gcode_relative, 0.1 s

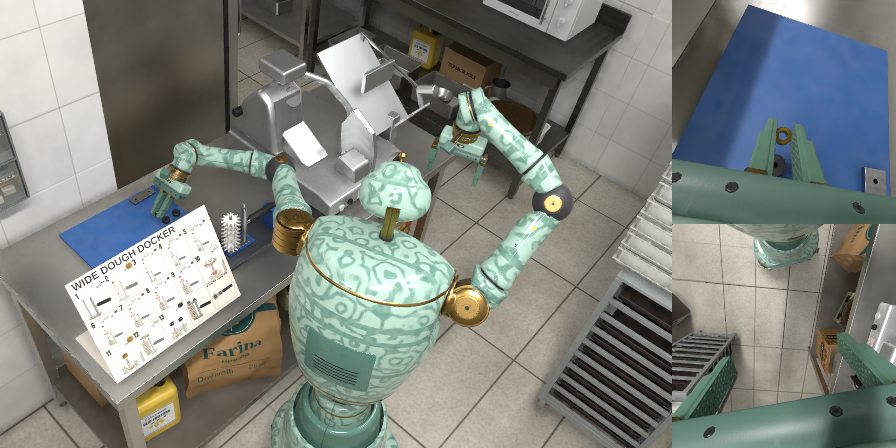R 338 -85 458, 0 0 -100, 0 100 0, 110. L 146 730 75, -65 17 -74, 24 97 1, 16. Base. Camera -979 -215 1498, 67 22 -71, 40 -91 11

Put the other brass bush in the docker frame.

T2 G91 G1 X0.6 Y-8.9 Z7.7 A0.1 B0.0 C3.9 S13.2
